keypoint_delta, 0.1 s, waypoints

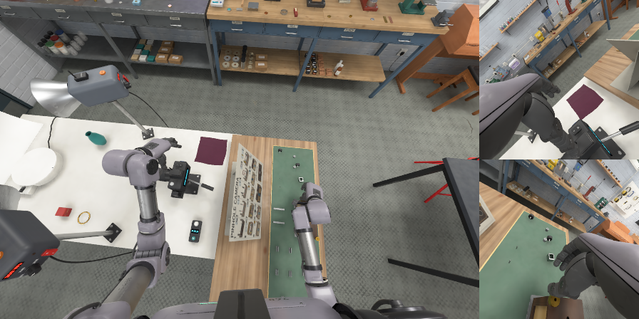R 321 815 139, 0 100 3, 40 -3 92, 32, tips 14 19 125, 22 66 125, 5 67 126, -11 40 66, -27 37 60. L -285 619 252, 0 100 1, -29 1 -96, 96, tips 15 12 123, 26 -105 124, 5 -106 125, -16 -106 122, -40 -102 103. Base. Head -3 69. Camera 940, 0 93 36, 100 0 0

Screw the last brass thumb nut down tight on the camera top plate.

R499506494494499479506501508t497485500i500500500m500500500r500500500l500500500 L498501499502499498500500498 B500500500 E497500
